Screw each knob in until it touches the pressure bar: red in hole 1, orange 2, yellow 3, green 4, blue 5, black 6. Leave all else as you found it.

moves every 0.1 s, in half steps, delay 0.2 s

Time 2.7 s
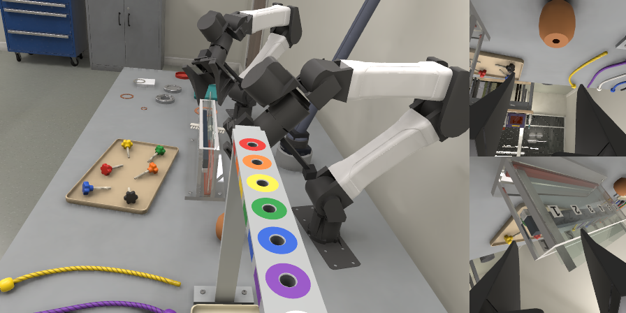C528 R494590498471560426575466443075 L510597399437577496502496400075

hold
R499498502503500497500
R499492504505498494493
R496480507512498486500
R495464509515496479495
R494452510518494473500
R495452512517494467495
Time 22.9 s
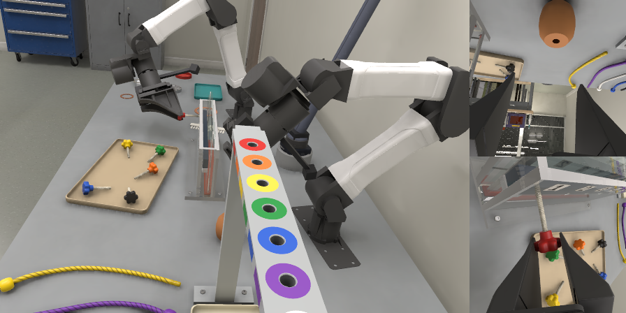C528 R476604491540566436512427432029 L510597399437577496502496400075

R478494495499498517500
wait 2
R490494497498498509512
R497496497499500502500
R500498497496496499500
R504498495493492496500
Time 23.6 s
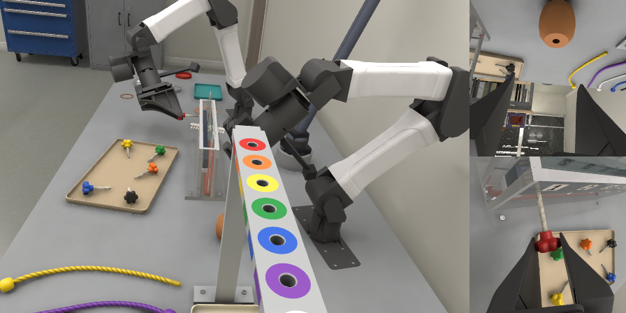C528 R476604491539570440512432428035 L510597399437577496502496400075

R504500495491490492500
R504504498492492491500
R504502495494494492500
hold
R497496497
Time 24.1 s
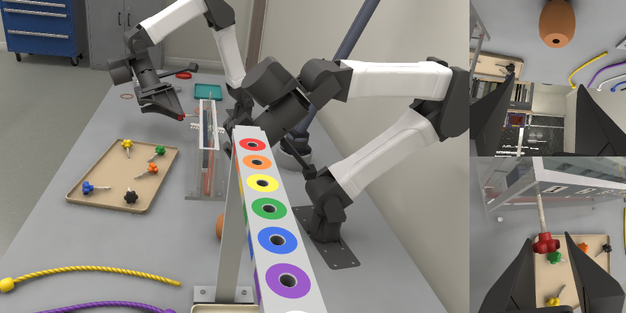C528 R476604491544567440514429431041 L510597399437577496502496400075

hold
R498500499500500497491
R499514510506498500500
R503534518513498503500
R514556502513500503500
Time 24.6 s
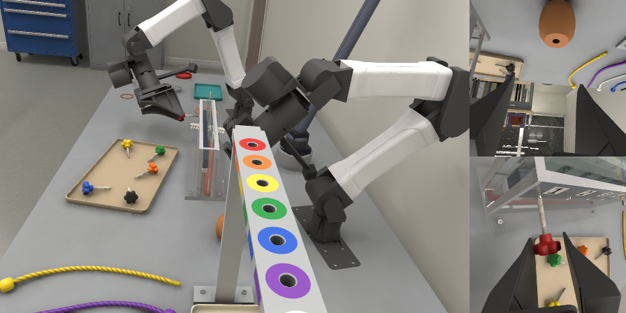C528 R477605491545566440513428432036 L510597399437577496502496400075

R526580482
R529576478510498503500
R527558484509494502500
R516510485500496500500
R503466484491500498500
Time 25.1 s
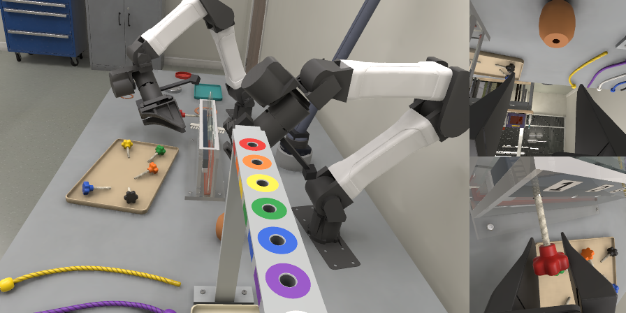C528 R479612485544565438511427432032 L510597399437577496502496400075

R490432502487504497500
R479412524487502500500
R476414532
R475432526492504503500
R484480525505500507500
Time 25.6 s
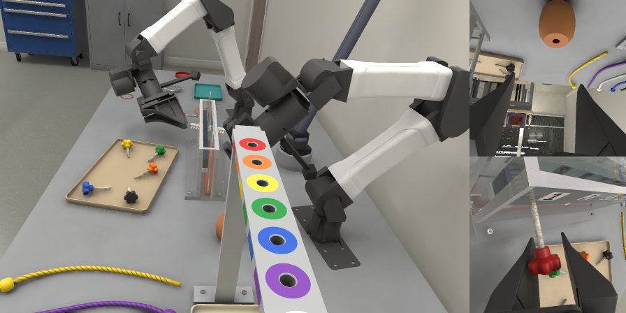C528 R479607487546563437510426434032 L510597399437577496502496400075

R492530528515498510500
R506562502515496510500
R518584479
R522584474511496509500
R518562482508496506500
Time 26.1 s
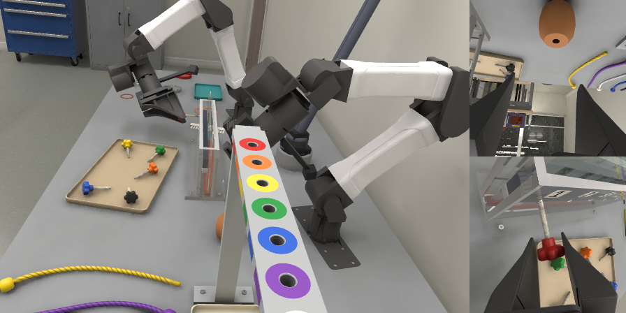C528 R479607490546565439510428431032 L510597399437577496502496400075

R510514482500498503500
R501470483492500501500
R490434502488502498500
R478414523487502500500
R474418530
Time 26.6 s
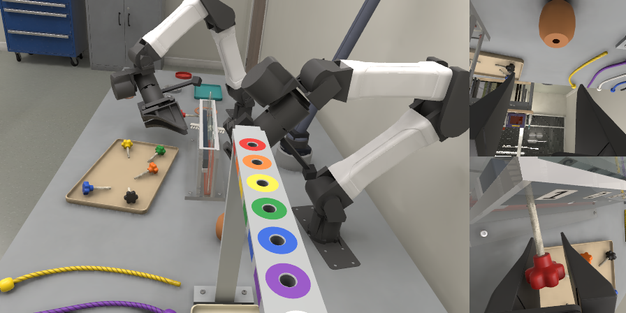C528 R481610483545562436510425434032 L510597399437577496502496400075

R476434525492504503500
R481482523503502508500
R489532522515498510500
R504562501515496510500
R516586482
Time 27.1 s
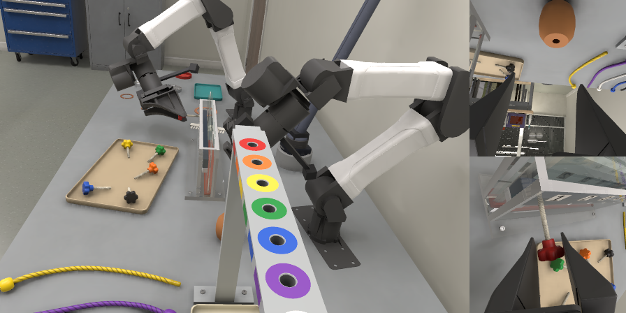C528 R478605492547564439510428431032 L510597399437577496502496400075

R521584476509496508500
R520560480507498504500
R509514484500498503500
R499468486492500501500
R486432504488502498500
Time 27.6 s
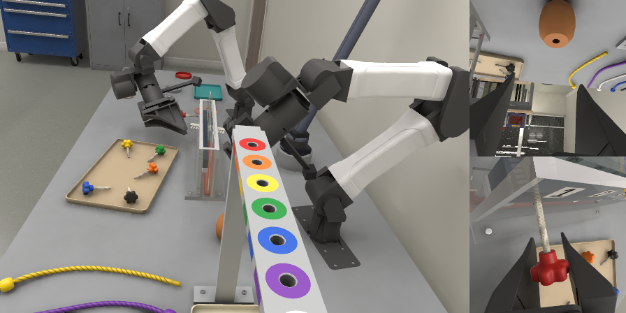C528 R480612485544564437512427433032 L510597399437577496502496400075

R476412522487502500500
R473418529
R472434524492504503500
R479484522502502510500
R487530521512498510500
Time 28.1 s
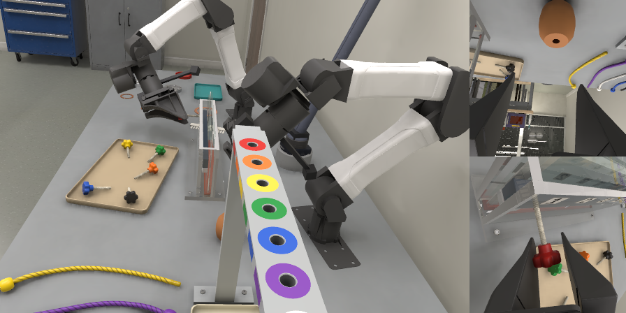C528 R479605490547563439510427432032 L510597399437577496502496400075

R503564500514496512500
R516588482
R521584476510498506500
R520564483509498505500
R510516482500498503500
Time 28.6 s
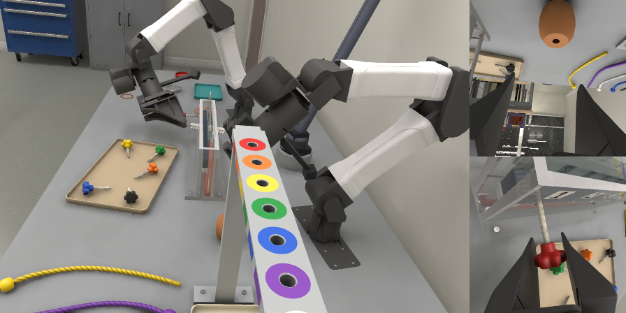C528 R480610487545565438511427432032 L510597399437577496502496400075

R500474482492500501500
R487436502488502498500
R478412523487502500500
R474418530490504502500
R474434525493504505500
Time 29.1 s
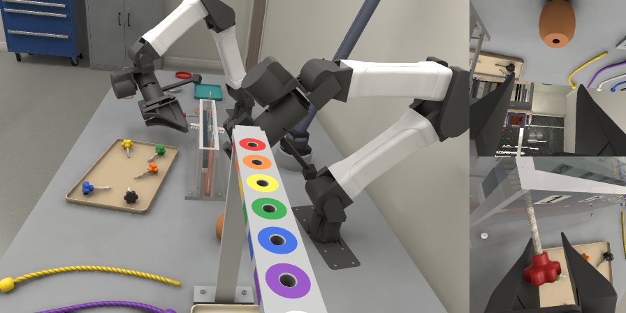C528 R481608485546562436509425434032 L510597399437577496502496400075

R479482524505500510500
R488528524514496512500
R503560500515496510500
R514582478
R519582474509498508500
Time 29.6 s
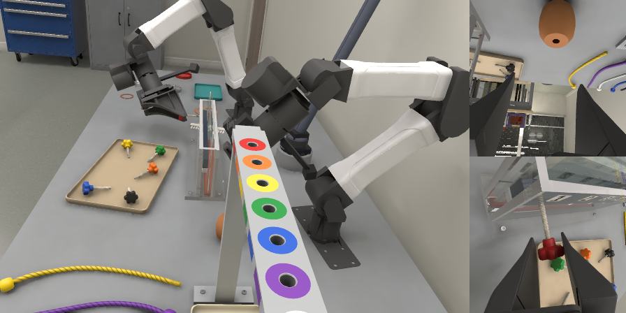C528 R479606492547565440511429431032 L510597399437577496502496400075

R520558480507498504500
R511514483499498502500
R501472483490500499500
R489436501487502497500
R477416520487502500500
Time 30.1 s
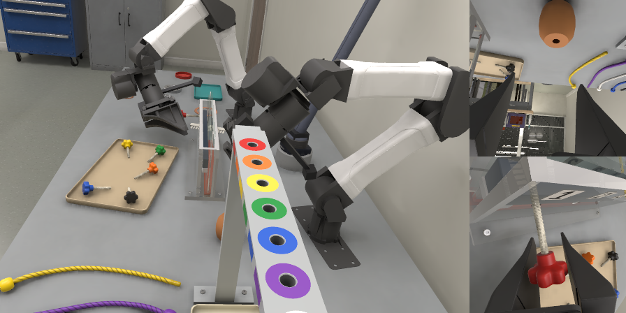C528 R481611484544564437511426433032 L510597399437577496502496400075

R474420530490504502500
R475428520490506502500
R479442503
hold
R488454487486506504500
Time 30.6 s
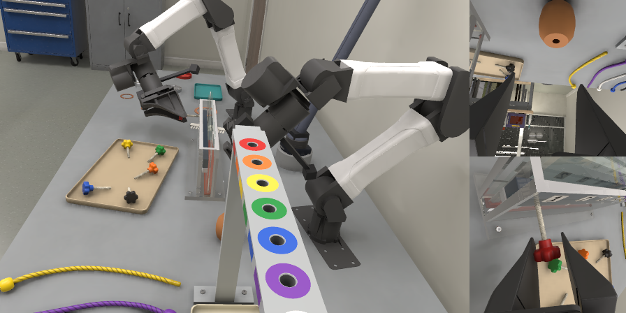C528 R478604491546564438510427432032 L510597399437577496502496400075

hold
R490456484
hold
hold
R492498503499502504500
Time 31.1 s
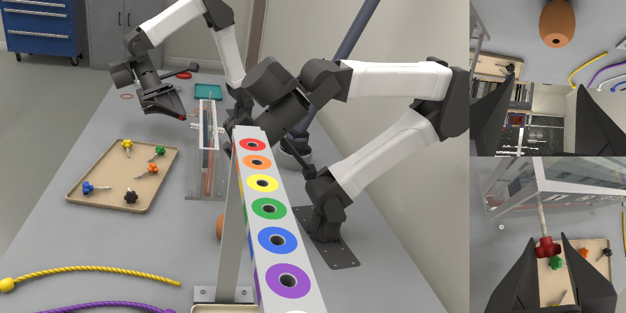C528 R478604492546565439511428432032 L510597399437577496502496400075

R496538517512496508500
R510568498515496507500
R524592475
R526588472510498503500
R523564483507496501500
R513514485500498500500
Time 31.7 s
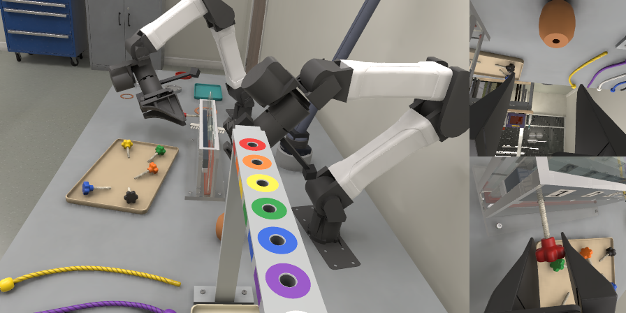C528 R479609488544566439512428431032 L510597399437577496502496400075

R500468484490500499500
R486432504487502497500
R475412526487502500500
R469416534
R471436525493504505500
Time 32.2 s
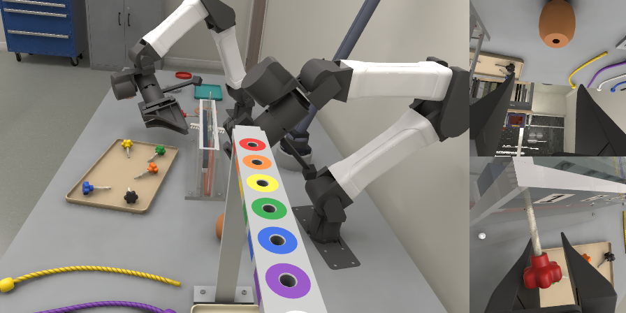C528 R481609484545562436510425434032 L510597399437577496502496400075

R478480523505502510500
R489528525514498512500
R506560500514496512500
R518584476
R520582470509496511500
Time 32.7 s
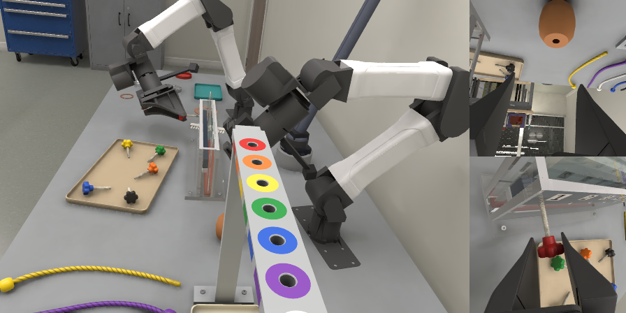C528 R478605492547565440510429431032 L510597399437577496502496400075

R518560479508496506500
R510514482500498503500
R500468482490502499500
R489432504487504497500
R478410526486504498500
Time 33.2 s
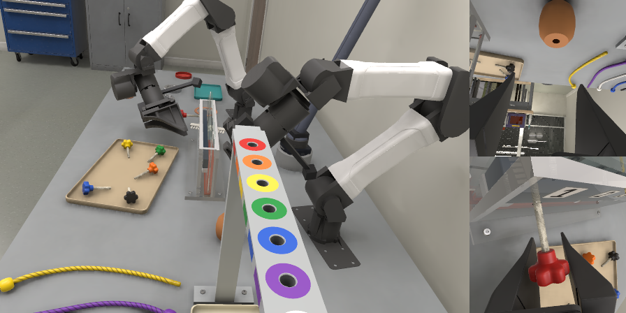C528 R481612483544565438512427433032 L510597399437577496502496400075

R474416533489504501500
R472432526493504505500
R479480524503500508500
R486526525512496510500
R503560500514496512500
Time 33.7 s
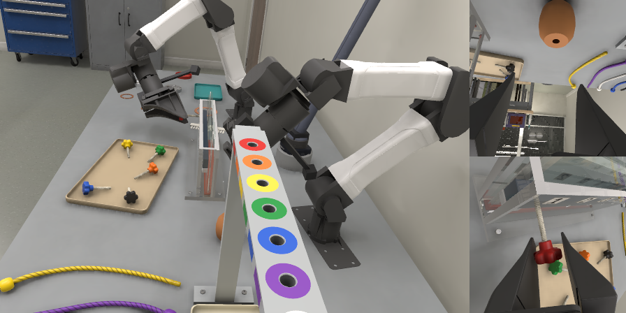C528 R479605491547563439510427432032 L510597399437577496502496400075

R515586479
R521584473510498506500
R520562480509496505500
R511514481500498503500
R504472480492500501500
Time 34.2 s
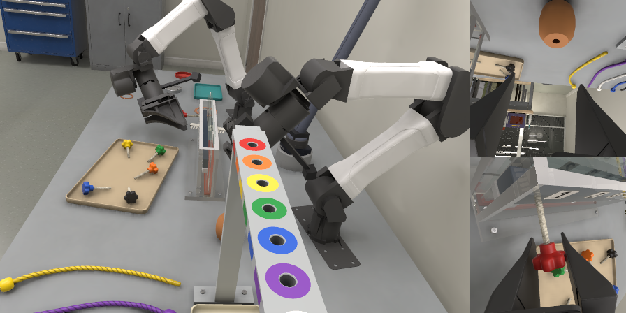C528 R480611486545565438511427432032 L510597399437577496502496400075

R493436502487502497500
R481414526487504500500
R477416533
R477434527493504505500
R479482524505498510500
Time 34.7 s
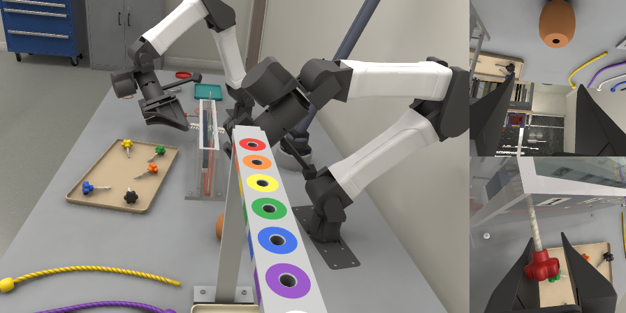C528 R481608486546562437510426434032 L510597399437577496502496400075

R486528525515496510500
R500560500515496510500
R513584479
R518584473510498506500
R518560479506498502500
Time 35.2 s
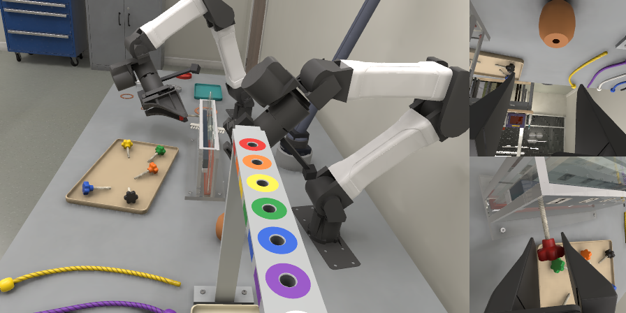C528 R479606491546566440511429431032 L510597399437577496502496400075

R510516482499500502500
R500472482490502499500
R490436502487502497500
R479412524486502498500
R474418533490504502500
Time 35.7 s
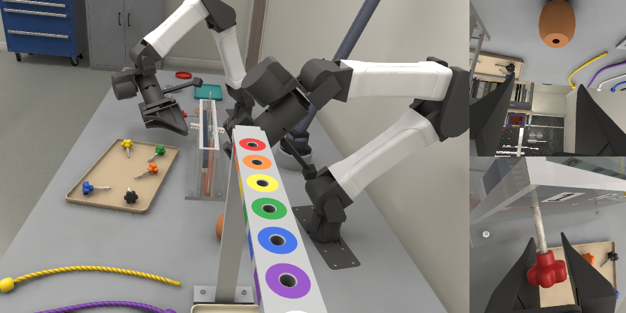C528 R481611483544563436511426434032 L510597399437577496502496400075

R472434526495504503500
R479482524503500508500
R486528525512496510500
R503562500515496510500
R517586480
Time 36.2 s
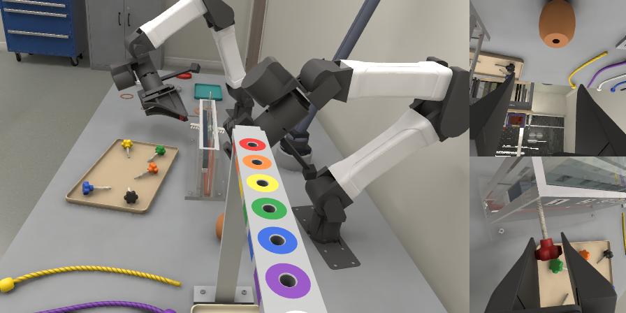C528 R479605492547564439510428431032 L510597400437577496502496400075

R521582473510500506500
R520564480507498504500
R510516482499498502500
R503472484492500501500
R490438505487502497500
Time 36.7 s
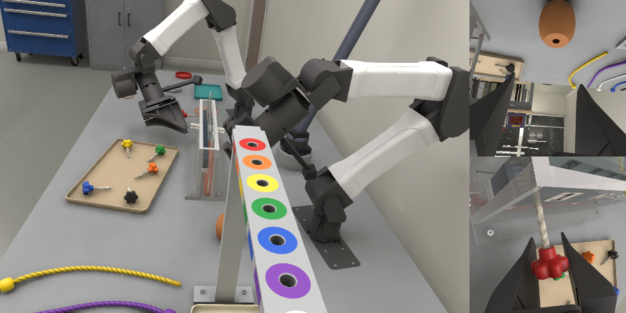C528 R481612485544565437511427433032 L510597399437577496502496400075

R478414526488502498500
R474420533
R473428522492504503500
R477444502
R481452489
